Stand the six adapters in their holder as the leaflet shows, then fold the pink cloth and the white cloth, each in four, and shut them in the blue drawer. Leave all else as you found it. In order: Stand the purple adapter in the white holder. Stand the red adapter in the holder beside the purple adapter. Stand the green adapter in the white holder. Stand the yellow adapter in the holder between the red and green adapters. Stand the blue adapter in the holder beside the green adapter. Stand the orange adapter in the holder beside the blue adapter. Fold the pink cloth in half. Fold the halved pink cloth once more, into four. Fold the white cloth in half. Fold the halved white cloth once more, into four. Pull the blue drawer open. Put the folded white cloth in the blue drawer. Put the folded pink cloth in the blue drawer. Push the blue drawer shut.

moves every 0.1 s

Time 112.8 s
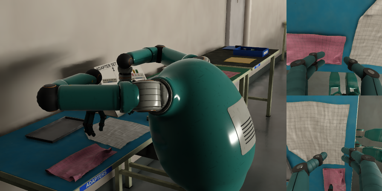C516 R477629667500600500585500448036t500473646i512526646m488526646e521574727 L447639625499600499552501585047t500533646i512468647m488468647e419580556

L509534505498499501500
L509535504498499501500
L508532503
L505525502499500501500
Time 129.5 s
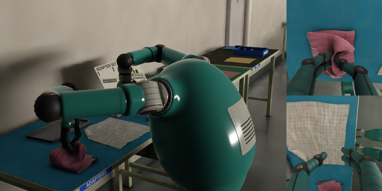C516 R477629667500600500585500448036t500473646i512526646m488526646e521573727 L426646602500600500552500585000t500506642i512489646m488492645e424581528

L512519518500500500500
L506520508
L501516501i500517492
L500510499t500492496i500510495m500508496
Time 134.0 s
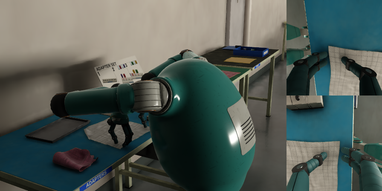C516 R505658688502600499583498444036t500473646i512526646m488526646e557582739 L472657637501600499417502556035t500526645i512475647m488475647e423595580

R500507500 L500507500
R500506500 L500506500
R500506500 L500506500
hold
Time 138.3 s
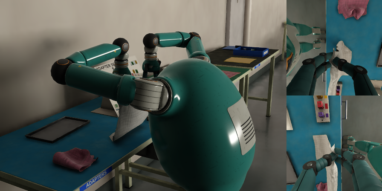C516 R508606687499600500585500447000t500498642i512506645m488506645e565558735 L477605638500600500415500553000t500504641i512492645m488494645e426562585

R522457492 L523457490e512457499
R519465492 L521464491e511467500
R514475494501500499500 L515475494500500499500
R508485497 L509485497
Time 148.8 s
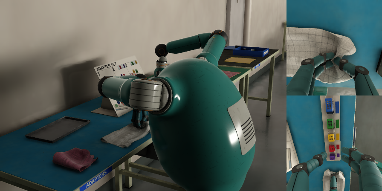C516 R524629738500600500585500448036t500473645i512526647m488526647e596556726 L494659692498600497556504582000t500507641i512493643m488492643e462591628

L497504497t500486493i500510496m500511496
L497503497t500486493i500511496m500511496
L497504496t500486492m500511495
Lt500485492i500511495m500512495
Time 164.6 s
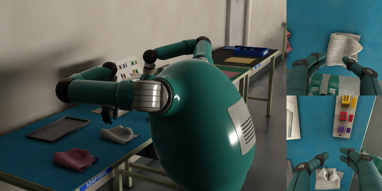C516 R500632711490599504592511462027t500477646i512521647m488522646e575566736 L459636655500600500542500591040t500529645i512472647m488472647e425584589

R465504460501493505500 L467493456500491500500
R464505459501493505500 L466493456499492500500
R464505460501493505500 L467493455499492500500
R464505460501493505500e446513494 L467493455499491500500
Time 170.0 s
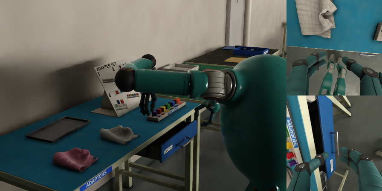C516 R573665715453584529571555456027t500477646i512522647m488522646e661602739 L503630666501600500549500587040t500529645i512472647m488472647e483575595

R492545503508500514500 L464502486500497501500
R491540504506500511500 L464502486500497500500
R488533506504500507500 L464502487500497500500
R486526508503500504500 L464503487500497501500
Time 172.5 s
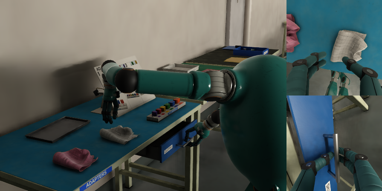C516 R559695723440571537561570463004t500492646i512514647m488513648e657625730 L462633651500600500537500593040t500529645i512472647m488472647e484572580

Rt500508495i500490496m500491496
Rt500515491i500484493m500484493
Rt500519488i500480491m500480491
Rt500518490i500482492
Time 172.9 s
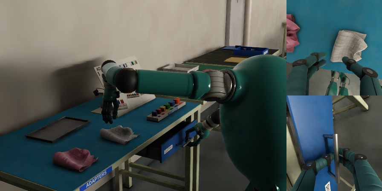C516 R559695723440571537561570463000t500496643i512510646m488510646e656625730 L462633651500600500537500593040t500529645i512472647m488472647e484572580

Rm500483492
hold
hold
R504497497m500483492
R510497493
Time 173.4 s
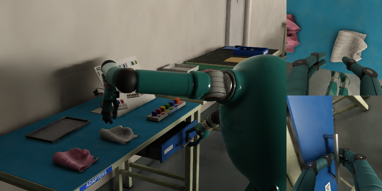C516 R559695723440571537561571463000t500497643i512509646m488509646e656625730 L462633651500600500537500593040t500529645i512472647m488472647e484572580

R516497490
R520497487499500499500
R525497484498500497500 L501500499
R532496480497500495500
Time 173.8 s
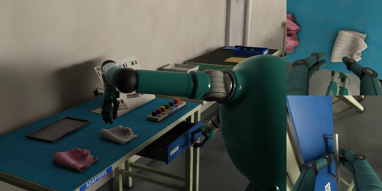C516 R568695717442573536563568462000t500497643i512509646m488509646e661625730 L462633651500600500537500593040t500529645i512472647m488472647e484572580

R536496478496500494500
R537497477496500494500
R537496477496500494500
R537496477496500494500
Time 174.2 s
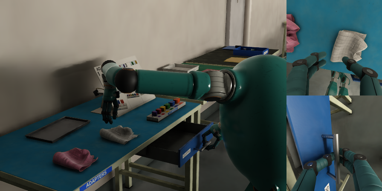C516 R582695708449580532568560458000t500498642i512509646m488509646e669624730 L462633651500600500537500593040t500529645i512472647m488472647e484572580

R537496477496500494500
R537496477496500494500
R535495478496500494500
R531495481497500494500t500514492i500483492
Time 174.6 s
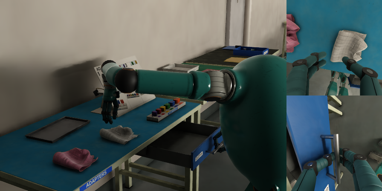C516 R596696700455585528572553455000t500498642i512509646m488510646e676623729 L462633651500600500537500593040t500529645i512472647m488472647e484572580

R526495484497500495500
R521495487
R518495489498499497500
R517495489
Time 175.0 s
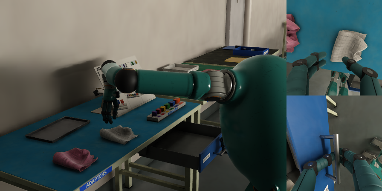C516 R604696695459588526575548454000t500498642i512509646m488509646e680623728 L462633651500600500537500593040t500529645i512472647m488472647e484572580

R513495492499500498500
hold
hold
hold
R503494498 L501507501501502500500
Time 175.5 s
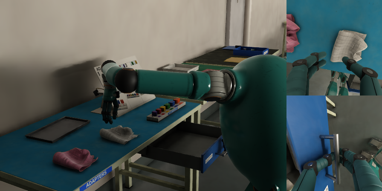C516 R606696694460588526575548454000t500498642i512509646m488509646e681623728 L462633651500600500537500593040t500529645i512472647m488472647e484572580

L501516502501504499500
Rt500515490 L500527503502506499500
L500534504503508499500
L500536504503508499500
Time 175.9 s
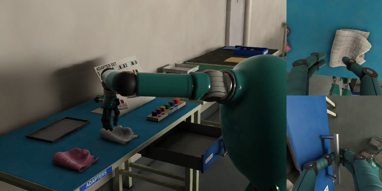C516 R606696694460588525575548454000t500498642i512509646m488509646e681623728 L462644653502600503545497589040t500529645i512472647m488472647e483576580

L500532503502506499500
L500525501501503500500
L501518500
L501512499
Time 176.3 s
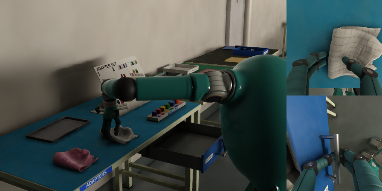C516 R606696694460588525575548454000t500498642i512509646m488509646e681623728 L462655654503600504550495586040t500529645i512472647m488472647e483581582

L501508499
L500507500
L500506500
hold
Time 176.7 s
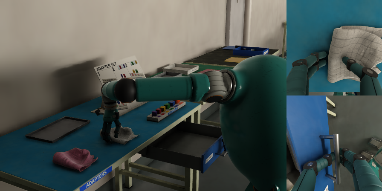C516 R606696694460588526575548454000t500498642i512509646m488509646e681623728 L462658654502600504550495586040t500529645i512472647m488472646e483582582

L501505499
hold
hold
L502504501t500498500i500501500m500501500
L502504502t500492498i500505499m500505499
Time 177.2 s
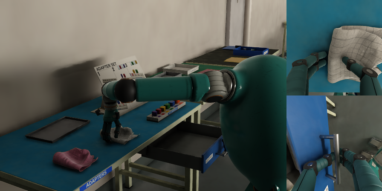C516 R606696694460588525575548454000t500498642i512509646m488509646e681623728 L462658654502600504550496586038t500528645i512473646m488472646e483583582

L503504503t500485496i500511498m500511498
L503504503t500484495i500513497m500513497
L503503503t500481493i500516496m500516496
L503502503t500484494i500515496m500515496
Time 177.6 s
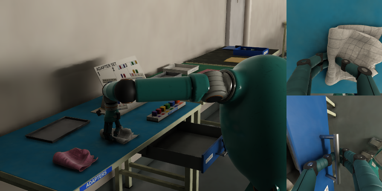C516 R606696694460588525575547454000t500498642i512509646m488509646e682623728 L463659656502600504550495586003t500508639i512488643m488487642e483583583

L502501503t500488496i500512497m500513497
L502500502t500491497i500510497m500510497
L502500502t500490496i500511497m500511497
L502501503t500489496
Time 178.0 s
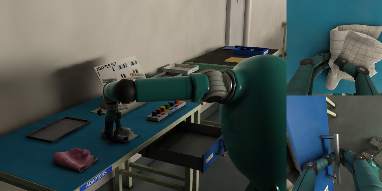C516 R606696694460588525575548454000t500498642i512509646m488509646e681623728 L464659657502600504550495586000t500506640i512490644m488490643e483584584

L502501503t500489495i500512496m500512496
L503502503t500488495
L503502503i500513495m500513495
L503502503t500487494
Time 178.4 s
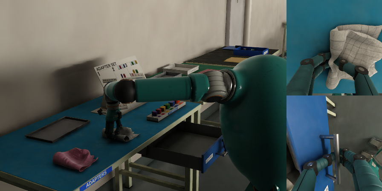C516 R606696694460588525575548454000t500498642i512509646m488509646e681623728 L464659658502600504550495586000t500506641i512490644m488490644e483584585

Li500514495m500514495
Li500514494
L501502500t500487493
L501500500t500486493i500514494m500514494
L501493500
L501485500
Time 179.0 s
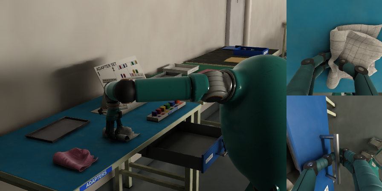C516 R606696694460588525575547454000t500498642i512509646m488509646e682623728 L465658658502600504550495586000t500506641i512491645m488490645e483584585

L501477501501500500500i500514494m500514494
L502473502501500499500i500514494
L503469505501500499500t500486492m500514494
L504467506502500499500t500485492
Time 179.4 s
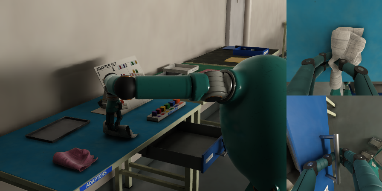C516 R606696694460588525575548454000t500498642i512509646m488509646e682623728 L466647660503600506550494586000t500506642i512492645m488491645e483580584

L504473505502500499500i500514493m500514494
L503481504
L501490503e500495503
Le500496502
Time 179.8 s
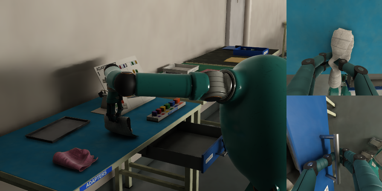C516 R606696694460588525575548454000t500498642i512509646m488509646e682623728 L467638662504600507550492586000t500506642i512492645m488491645e483576585

hold
hold
hold
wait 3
L503490500502500498500
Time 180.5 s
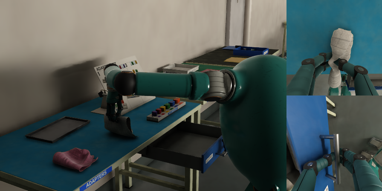C516 R606696694460588525575547454000t500498642i512509646m488509646e681623728 L467638662504600507550491586000t500506642i512492645m488491645e483576585

L506480501505501497500
L509469502507501496500m500515493
L513463503508501495500
L523464508508502496500
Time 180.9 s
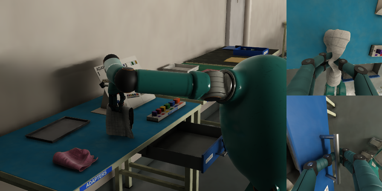C516 R606696694460588525575548454000t500498642i512509646m488509646e682623728 L472624663511598518551479584000t500506642i512492645m488491645e484572581

L535473512506502497500
L546485516503500498500
L554495519501500498500
L558500521e498500520
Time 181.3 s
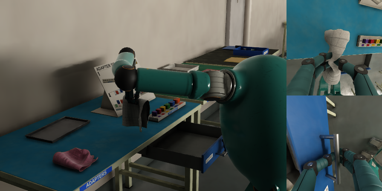C516 R606696694460588525575547454000t500498642i512509646m488509646e682623728 L493619671514597521551475582000t500506642i512492645m488491645e484571582

L557501522e498501525
L556502523
L555505524
L551505526
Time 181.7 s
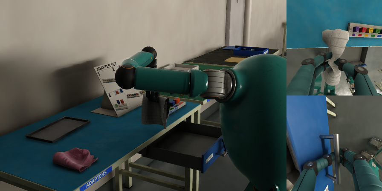C516 R606696694460588525575547454000t500498642i512509646m488509646e682622727 L516620681513597521551475582000t500506642i512492645m488491645e483573596

L548507528
L545509530
L543510531
L541511532
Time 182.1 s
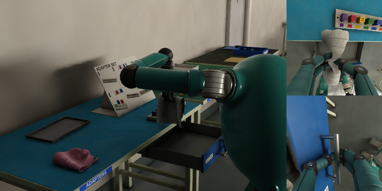C516 R606696694460588525575547454000t500498642i512509646m488509646e682623727 L535624694513597521551475582000t500506642i512492645m488491645e486577617

L541512533e518508547
L541512533e521505545
L540512533
L541511534
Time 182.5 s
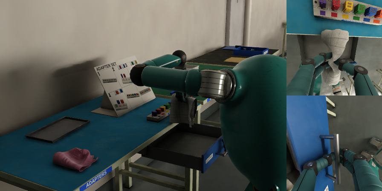C516 R606696694460588525575547454000t500498642i512509646m488509646e681623728 L553629709513597521551475582000t500506642i512492645m488491645e496580637

L540512533
L540512533
L540512533
L541512533
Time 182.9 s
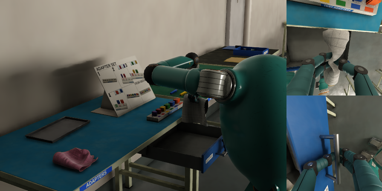C516 R606696694460588525575547454000t500498642i512509646m488509646e681623728 L571635724513597521551475582000t500506642i512492645m488491645e511584654

L540512533
L540513532
L539514532
L533518529
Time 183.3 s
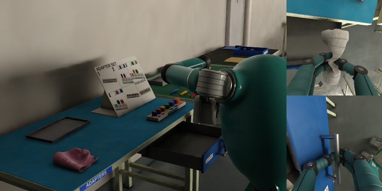C516 R606696694460588525575547454000t500498642i512509646m488509646e681623728 L588641738513597521551475582000t500506642i512492645m488491645e530586666

L526523525
L519528522
L513531517
L508534512
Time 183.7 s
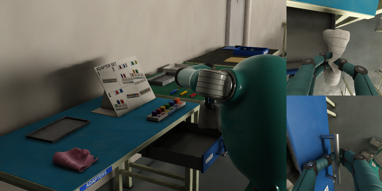C516 R606696694460588525575547454000t500498642i512509646m488509646e681623728 L595654747514597521551475582000t500506642i512492645m488491645e547592671

L504534505
L497530494
L491527485
L488524481
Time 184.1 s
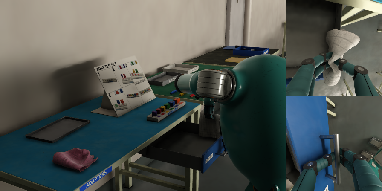C516 R606696694460588525575547454000t500498642i512509646m488509646e681623728 L593667744514597522551474582000t500506642i512492645m488491645e546599669

L488524479
L488523479
L488523479
L488522479499500501500
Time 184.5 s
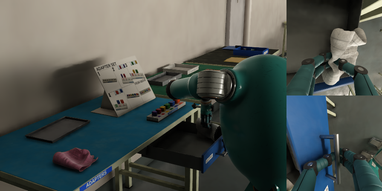C516 R606696694460588525575547454000t500498642i512509646m488509646e682623728 L588677735513597522551474582000t500506642i512492645m488491645e536605664

L487522479497500502500
L487522478496500502500
L487521478495500503500
L488520478495500503500
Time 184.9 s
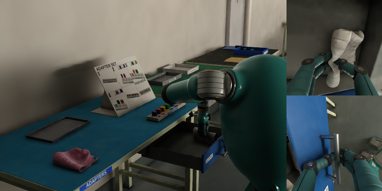C516 R606696694460588525575547454000t500498642i512509646m488509646e682623728 L582687725510598516552481584000t500506642i512492645m488491645e531609660

L488520479494500503500
L489517482493500504500
L492512486494500504500i500514494m500514494
L497507492496500503500t500492496i500508496m500508496
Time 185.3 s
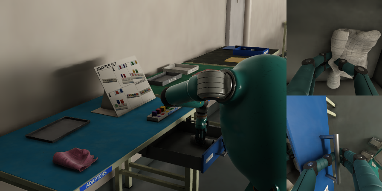C516 R606696694460588525575547454000t500498642i512509646m488509646e682623728 L577694718505600507552491585000t500506642i512492645m488491645e530612659

Lt500506501i500496500m500496500
Lt500516504i500487502m500488502
Lt500518504i500486502m500487502
hold
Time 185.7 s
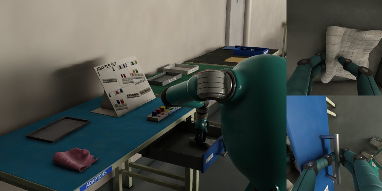C516 R606696694460588525575547454000t500498642i512509646m488509646e682623728 L577694718504600507552492585023t500521645i512480646m488481646e530612659

Lt500505500i500496500
Lt500501500
hold
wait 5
L500491499498500501500
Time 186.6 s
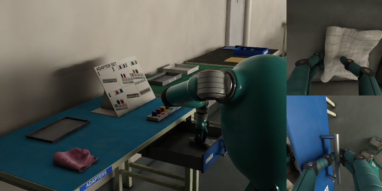C516 R606696694460588525575547454000t500498642i512509646m488509646e682623728 L577694718504600506552493585028t500523645i512478646m488478647e530612659

L500481500497500502500
L501472501496500502500
L501467500496500502500
L500459500497500502500
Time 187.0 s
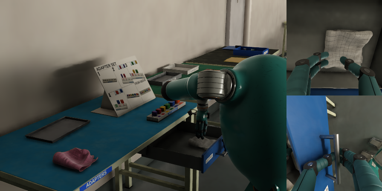C516 R606696694460588525575547454000t500498642i512509646m488509646e682623728 L577681718501600501553499585028t500523645i512478646m488478647e530606662

L500451500
L499446499
L495446496t500504500i500495500m500496500
L486448489t500506500i500494500m500494500
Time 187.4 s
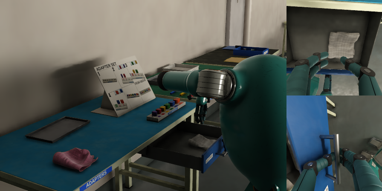C516 R606696694460588525575548454000t500498642i512509646m488509646e682623728 L576658717500600500552500585032t500525646i512476646m488476647e526593663

L476450481500501500500
L468456474
L463463471499501500500
L459472468
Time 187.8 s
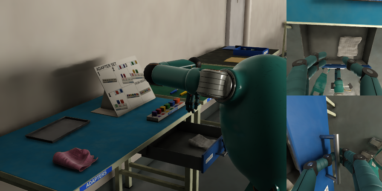C516 R606696694460588525575548454000t500498642i512509646m488509646e682623728 L561640705500600501554500584040t500529646i512473646m488472647e511583653

L456479465499501500500
L454486463
L453491463499501500500
L452495463500501500500
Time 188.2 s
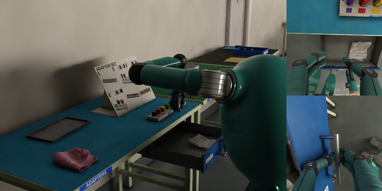C516 R606696694460588525575547454000t500498642i512509646m488509646e682623728 L541634690500600500555500584040t500529646i512473646m488472647e495578635

L452498462
L453499462499501500500
L452500462e484490445
L452500463500501501500
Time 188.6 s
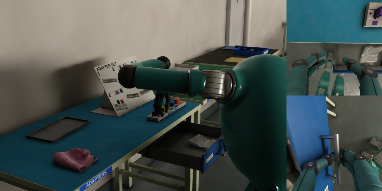C516 R606696694460588525575547454000t500498642i512509646m488509646e682623728 L520634673500600500556500583040t500529646i512473646m488472647e485576610

L452500462
L452500462500501500500
L452499463
L452498462499501501500
